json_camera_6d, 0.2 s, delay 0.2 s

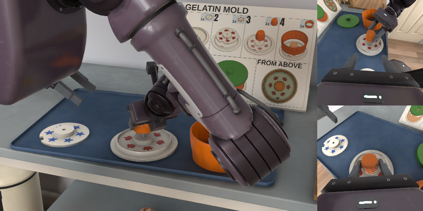R -37 42 1191, -27 33 91, 92 -18 34, 51. L -186 -30 1202, 77 63 7, -25 40 -88, 72. Base. Camera 599, -2 -91 -41
{"right": {"position": [-0.037, 0.042, 1.191], "rotation": [-0.275, -0.928, 0.252, 0.923, -0.181, 0.340], "gripper": 0.051}, "left": {"position": [-0.186, -0.030, 1.202], "rotation": [0.585, -0.660, -0.472, -0.255, 0.403, -0.879], "gripper": 0.072}, "base": [0.000, 0.000, 0.000]}

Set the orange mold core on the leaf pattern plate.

{"right": {"position": [-0.037, 0.044, 1.192], "rotation": [-0.273, -0.927, 0.255, 0.923, -0.177, 0.342], "gripper": 0.041}, "left": {"position": [-0.186, -0.030, 1.202], "rotation": [0.584, -0.660, -0.472, -0.255, 0.403, -0.879], "gripper": 0.072}, "base": [0.000, 0.000, 0.000]}
